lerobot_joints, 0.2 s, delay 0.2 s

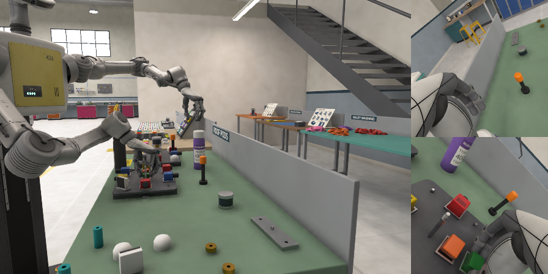R joints 42 11 -79 107 6 -89 67, 477 129 53, 5 -9 -99, 89 45 0, 25, tips 15 27 134, 26 67 136, 7 68 135, -11 46 60. L joints 50 92 -61 124 66 -42 37, 586 392 258, 0 0 -100, -94 35 0, 45, tips 14 -20 134, 26 -81 136, 7 -82 136, -11 -43 71. Torso joints 764. Base. Camera 982 -786 349, -27 95 -15, 96 27 -1
{"right_j1.pos": 42.4, "right_j2.pos": 11.0, "right_j3.pos": -79.4, "right_j4.pos": 106.5, "right_j5.pos": 5.8, "right_j6.pos": -88.5, "right_j7.pos": 67.0, "right_grip.pos": 24, "right_thumb_x.pos": 14.7, "right_thumb_y.pos": 26.9, "right_thumb_z.pos": 134.2, "right_index_x.pos": 25.7, "right_index_y.pos": 67.3, "right_index_z.pos": 135.6, "right_middle_x.pos": 7.2, "right_middle_y.pos": 68.1, "right_middle_z.pos": 135.0, "right_ring_x.pos": -10.8, "right_ring_y.pos": 46.3, "right_ring_z.pos": 60.1, "left_j1.pos": 50.0, "left_j2.pos": 92.3, "left_j3.pos": -61.5, "left_j4.pos": 124.0, "left_j5.pos": 66.4, "left_j6.pos": -42.2, "left_j7.pos": 36.5, "left_grip.pos": 43, "left_thumb_x.pos": 13.6, "left_thumb_y.pos": -20.5, "left_thumb_z.pos": 133.9, "left_index_x.pos": 25.8, "left_index_y.pos": -80.9, "left_index_z.pos": 135.7, "left_middle_x.pos": 7.3, "left_middle_y.pos": -81.7, "left_middle_z.pos": 135.7, "left_ring_x.pos": -11.0, "left_ring_y.pos": -43.4, "left_ring_z.pos": 70.8, "t1.pos": 764.1, "forward.pos": 0.0, "left.pos": 0.0, "turn_left.pos": 0.0}

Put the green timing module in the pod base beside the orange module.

{"right_j1.pos": 42.5, "right_j2.pos": 11.0, "right_j3.pos": -79.2, "right_j4.pos": 106.7, "right_j5.pos": 6.0, "right_j6.pos": -88.7, "right_j7.pos": 66.9, "right_grip.pos": 31, "right_thumb_x.pos": 14.7, "right_thumb_y.pos": 24.6, "right_thumb_z.pos": 133.8, "right_index_x.pos": 25.7, "right_index_y.pos": 72.7, "right_index_z.pos": 135.6, "right_middle_x.pos": 7.2, "right_middle_y.pos": 73.6, "right_middle_z.pos": 135.2, "right_ring_x.pos": -10.8, "right_ring_y.pos": 45.2, "right_ring_z.pos": 62.1, "left_j1.pos": 50.0, "left_j2.pos": 92.3, "left_j3.pos": -61.5, "left_j4.pos": 124.0, "left_j5.pos": 66.4, "left_j6.pos": -42.2, "left_j7.pos": 36.5, "left_grip.pos": 43, "left_thumb_x.pos": 13.0, "left_thumb_y.pos": -19.7, "left_thumb_z.pos": 134.6, "left_index_x.pos": 25.8, "left_index_y.pos": -81.6, "left_index_z.pos": 135.6, "left_middle_x.pos": 7.7, "left_middle_y.pos": -81.8, "left_middle_z.pos": 135.0, "left_ring_x.pos": -11.0, "left_ring_y.pos": -44.0, "left_ring_z.pos": 70.2, "t1.pos": 764.1, "forward.pos": 0.0, "left.pos": -0.1, "turn_left.pos": 0.0}
